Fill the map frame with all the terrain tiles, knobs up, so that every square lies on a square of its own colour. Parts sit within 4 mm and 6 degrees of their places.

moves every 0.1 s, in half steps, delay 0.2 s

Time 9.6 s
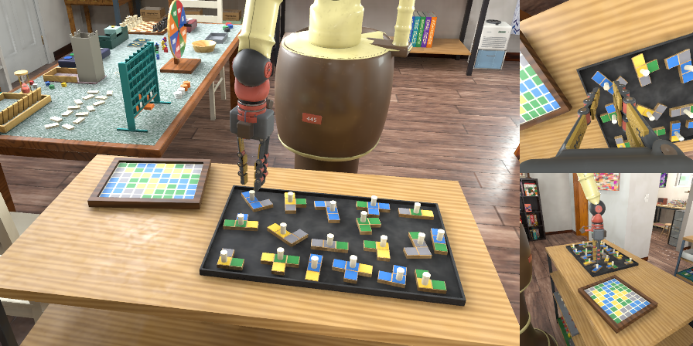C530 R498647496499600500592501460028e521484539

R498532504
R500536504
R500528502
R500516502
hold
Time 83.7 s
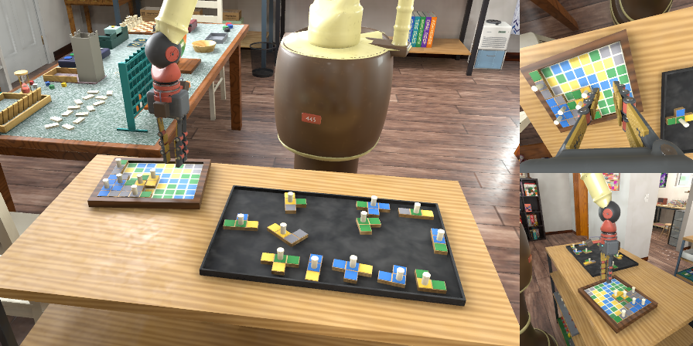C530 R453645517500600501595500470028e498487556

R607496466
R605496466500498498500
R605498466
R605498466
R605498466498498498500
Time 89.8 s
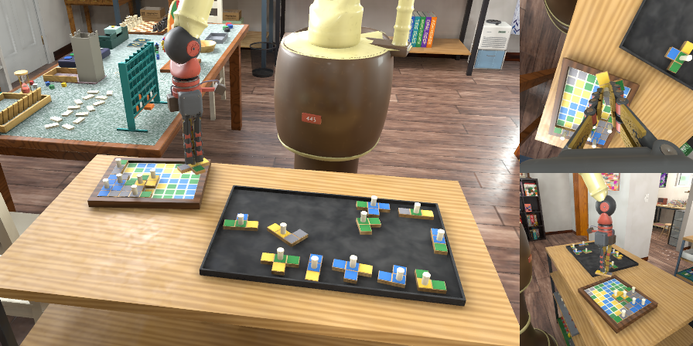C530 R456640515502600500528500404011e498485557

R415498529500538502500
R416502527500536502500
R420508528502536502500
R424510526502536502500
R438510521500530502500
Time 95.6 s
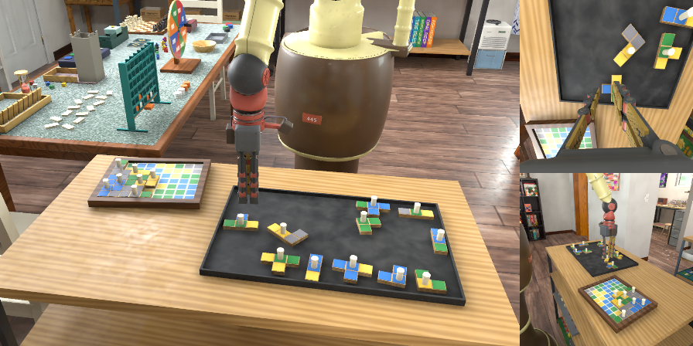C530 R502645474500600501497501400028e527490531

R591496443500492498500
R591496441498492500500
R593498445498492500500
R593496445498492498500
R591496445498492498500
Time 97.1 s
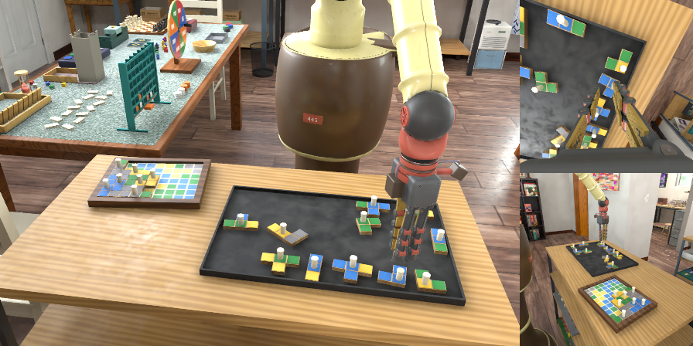C530 R577647427500600501519501402028e570514510

R521502490
R510498497498500498500
hold
R500496502
hold
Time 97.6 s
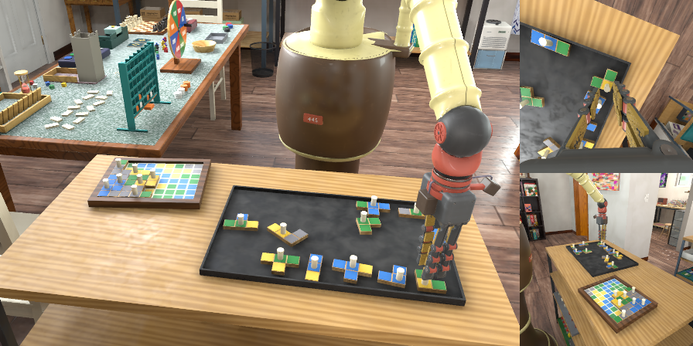C530 R585650422500600501521501402028e573519508

hold
hold
hold
R496496506
hold
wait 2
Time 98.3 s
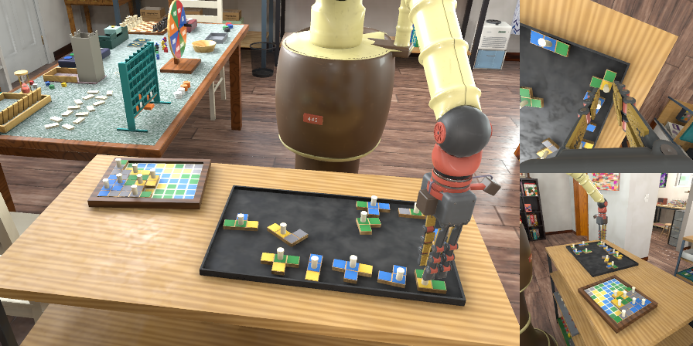C530 R584650422500600501521501402028e573519508

R500508504500498500500
R500524504
R500530504
R500522502
R500508502
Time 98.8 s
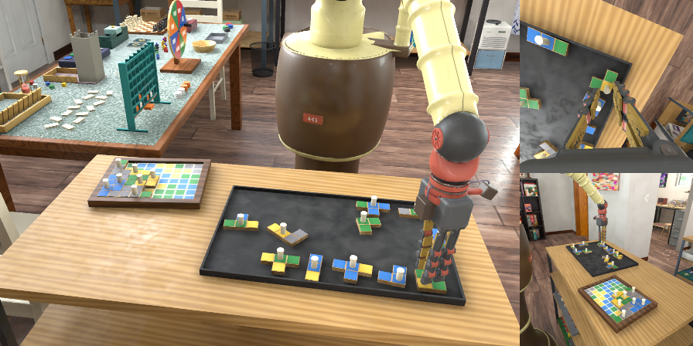C530 R584655423500600501522501402028e573523507

hold
hold
R498494504498500500472
hold
hold
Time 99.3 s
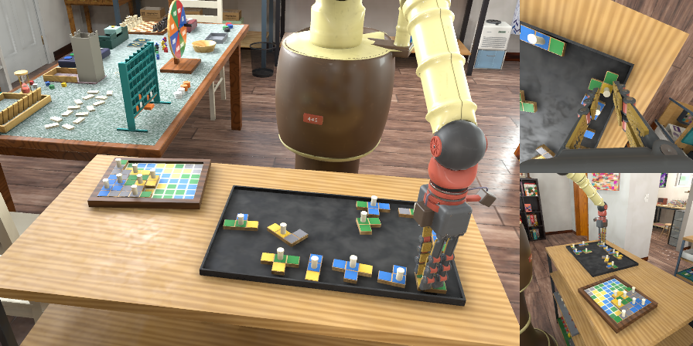C530 R584656422500600501522500402028e573523507

hold
hold
hold
hold
hold
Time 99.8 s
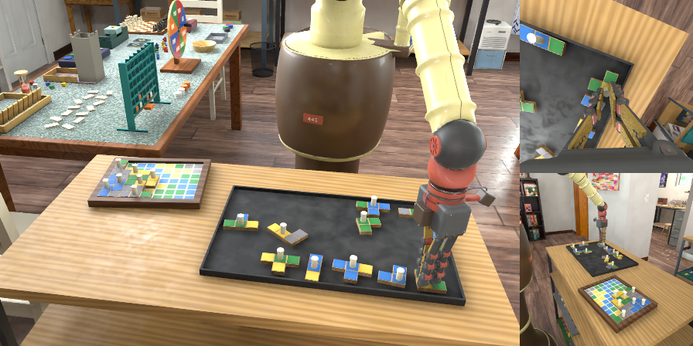C530 R584656422500600500522500402012e573523507

hold
hold
R500480504
R500460504
R498438504
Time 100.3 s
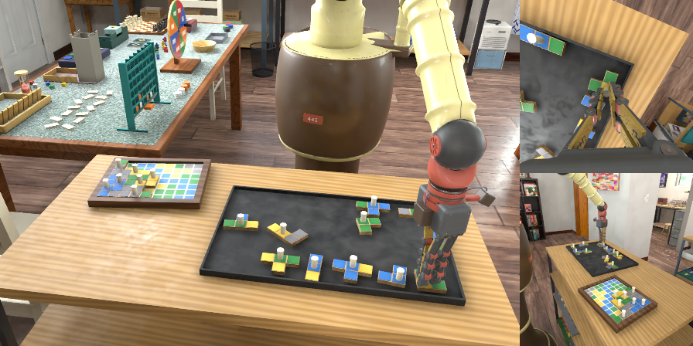C530 R584655422500600500522500402011e573522508

R493430507
R479438516
R459458531502498500500
R434478547
R413488555
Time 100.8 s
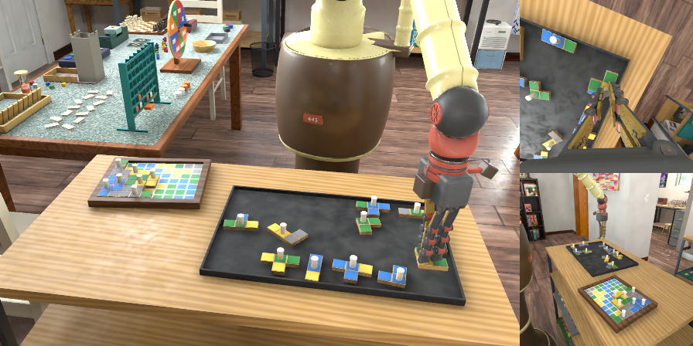C530 R580641425500600500523500403011e570509512

R405494563500498500500
R405496563
R407496565502498500500
R407496565
R405496563502498502500
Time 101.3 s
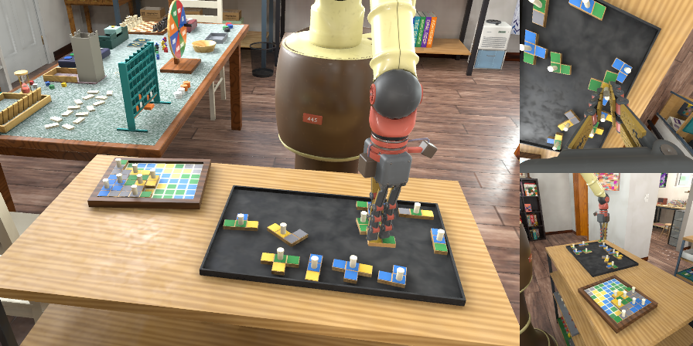C530 R556640441501600500524500403011e557498518

R405498563500498502500
R405496563
R405496565500498500500
R405496565
R407498565502498502500
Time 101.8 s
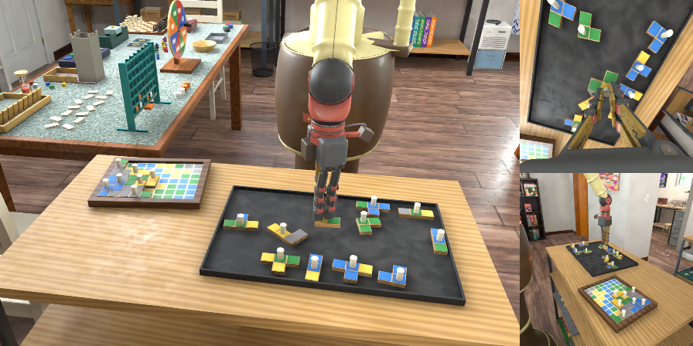C530 R531640457501600499526499403011e543490526

R407496563
R407496563502498502500
R407496563
R405496563500498500500
R405496563
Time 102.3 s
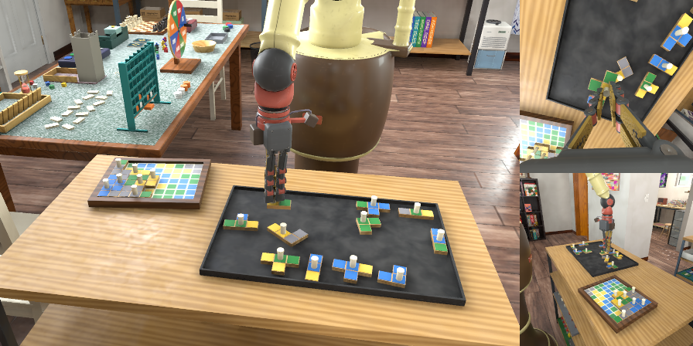C530 R506640473501600500527500404011e528487533

R405496565500498502500
R407498565
R407498565502498502500
R407496563
R407496563
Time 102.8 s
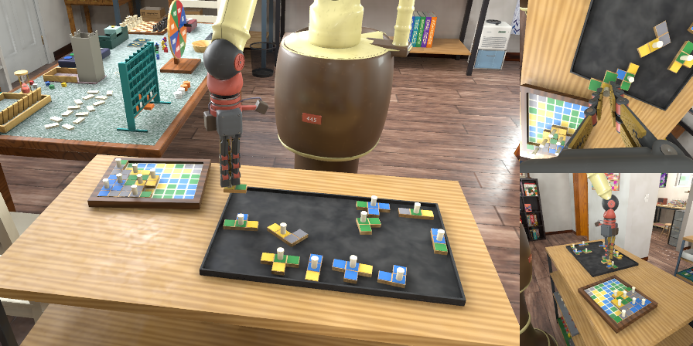C530 R480640489501600500529499404011e513486543

R407496563500498500500
R407498563
R407498563
R407498563502498502500
R409496563
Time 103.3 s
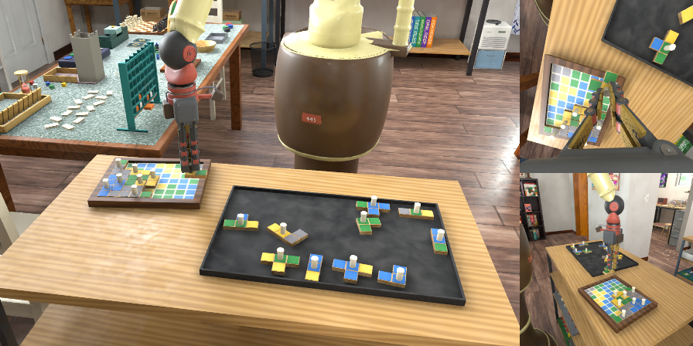C530 R455640506502600499530499405011e499487552

R409496561
R409498561500498502500
R409500561
R413506559
R417510556502498502500
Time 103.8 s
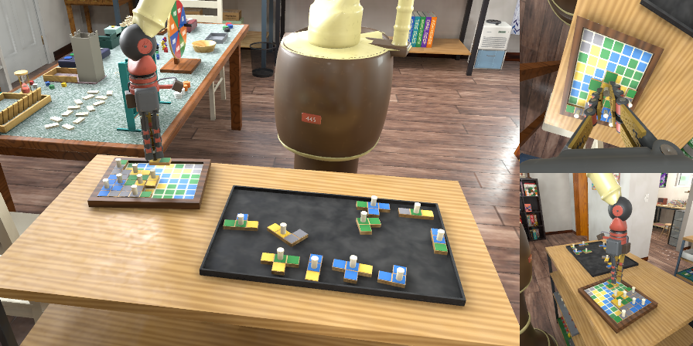C530 R430641522502600499532499405011e486492563

R434512545
R451508534
R470502520
R485498511
R498498506
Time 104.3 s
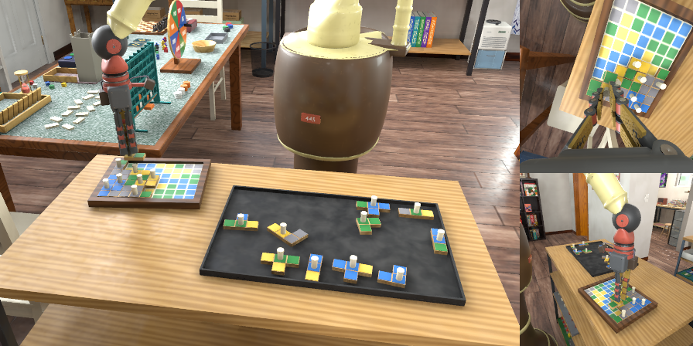C530 R413644532502600500533499406011e477498568

hold
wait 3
R504496500
R506496498
hold
hold
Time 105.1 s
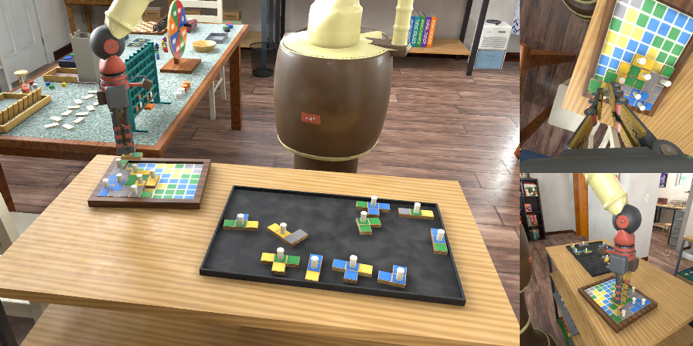C530 R412644533501600500533500406011e476499569

R504496500
hold
hold
R502510500
R502528500
R504536500
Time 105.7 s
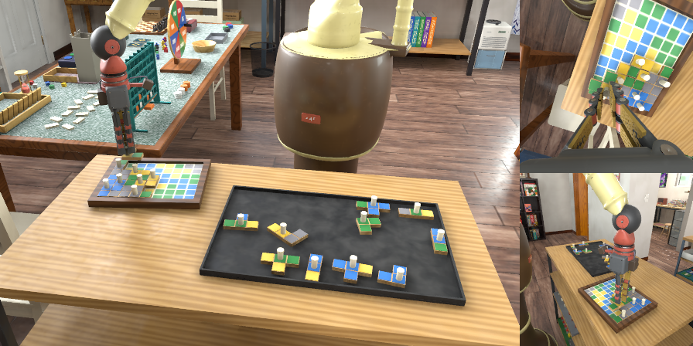C530 R412645533501600500533500406011e476499568

R502530500
R502520500
R500512500
R500506500
R502504502
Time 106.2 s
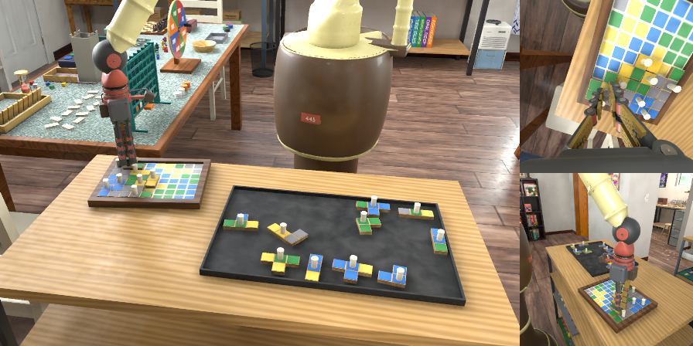C530 R412653532501600500533500406011e474505567

hold
hold
R502500502500500500512
Re487500493
hold
hold
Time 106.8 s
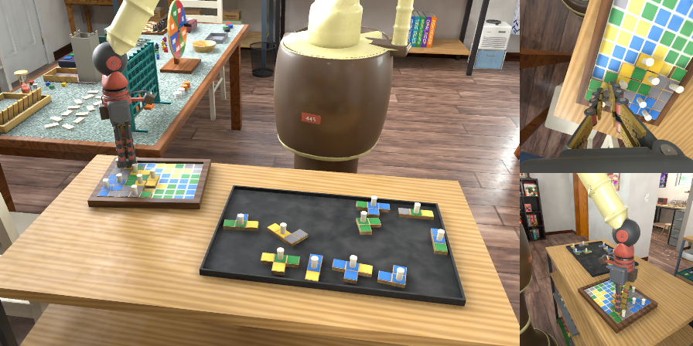C530 R412654532501600500533500406011e473506567

hold
R504496500
hold
hold
R504492502
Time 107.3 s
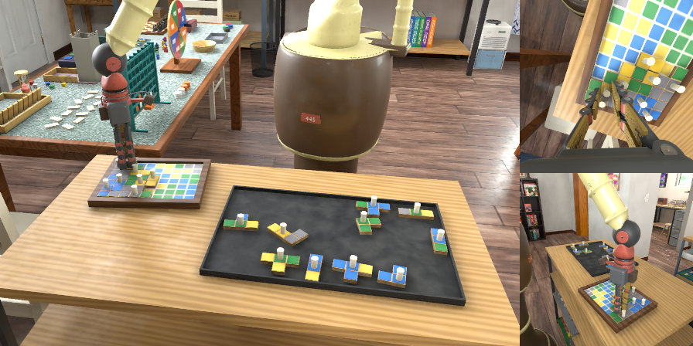C530 R412654532501600500533500405024e473506566

R504482502
R506468500
R510456495500498500500
R522454482500494500504
R543466461500486500500
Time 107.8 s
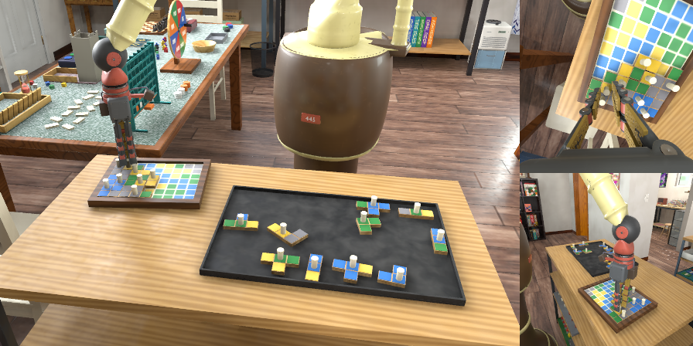C530 R413649532501600500533500406024e475501567

R565480445500482500500
R578490432500480500500
R582494426500478500500
R584496426500478500500
R584496426498478500500
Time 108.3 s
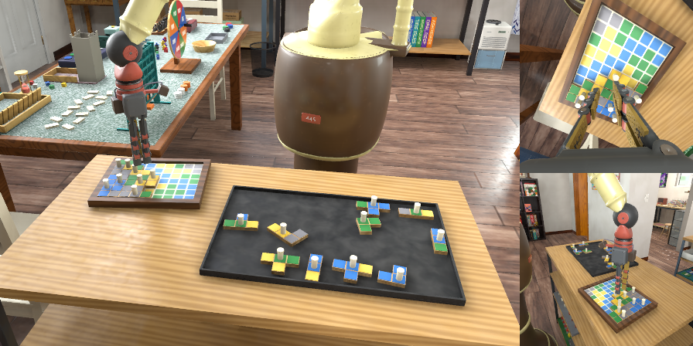C530 R429645517500600501548500412028e485495558

R586496427498478498500
R586496427500478498500
R584496426500480500500
R584496426498480500500
R586496427498478498500
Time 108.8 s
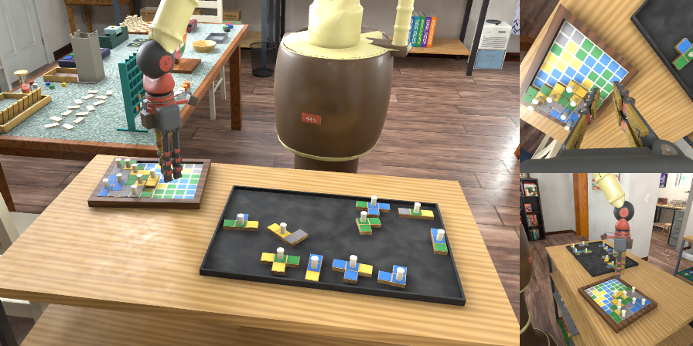C530 R451645497500600501564501424028e497494546

R586496427498478498500
R584496424498478500500
R584496424498478500500
R584496426500478500500
R584496428500478498500
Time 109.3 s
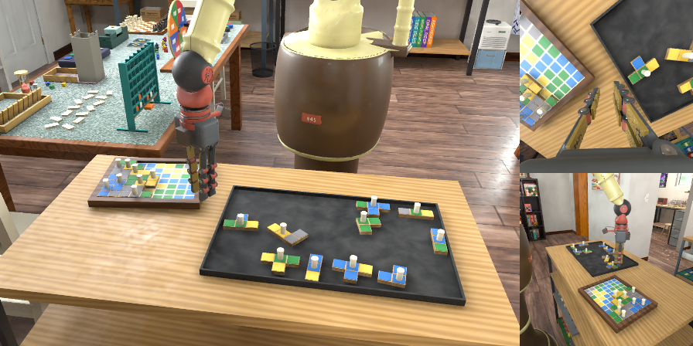C530 R474645477500600500579500438028e510495535

R582496426498478498500
R582500428498480498500
R582500426498480500500
R582506430498478500500
R580512432498478500500
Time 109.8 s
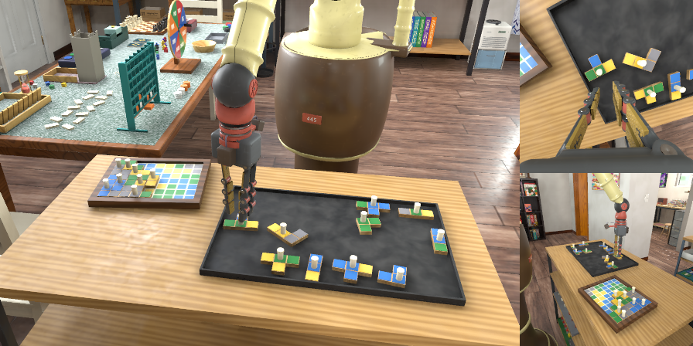C530 R496645457500600501589500455028e523499525

R571516439498480498500
R554514450498484498500
R537510467498488500500
R523504484
R511500493
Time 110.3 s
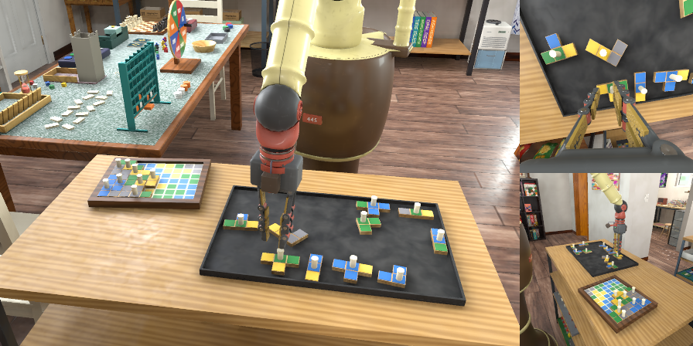C530 R513649442500600501595500470028e533507517

R502496498
hold
Re495510486
R500496502
hold
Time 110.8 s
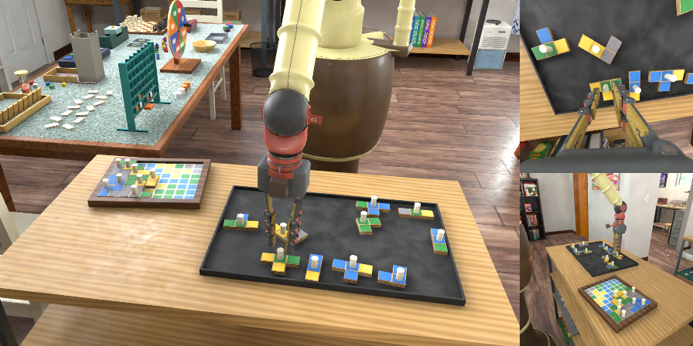C530 R515650440500600500596500471028e534508516

hold
hold
hold
R496496506
hold
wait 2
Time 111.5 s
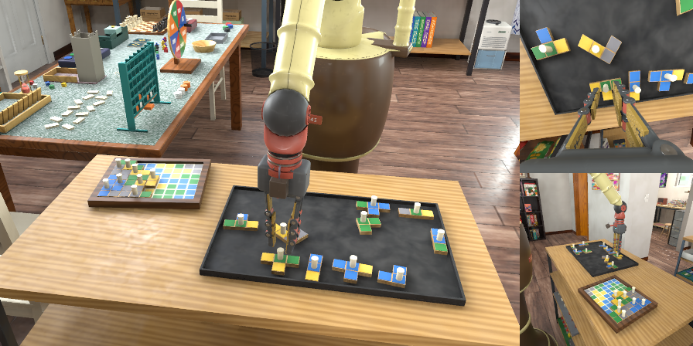C530 R514650441500600500596500471028e534508516

R498510502
R498524502
R500528504
R500520504
R500510504
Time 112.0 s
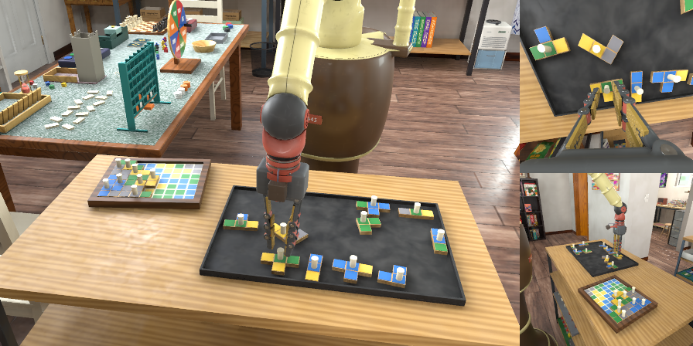C530 R514654441500600501596500471028e533511515

hold
hold
R500494504500500500472
R500496502
hold
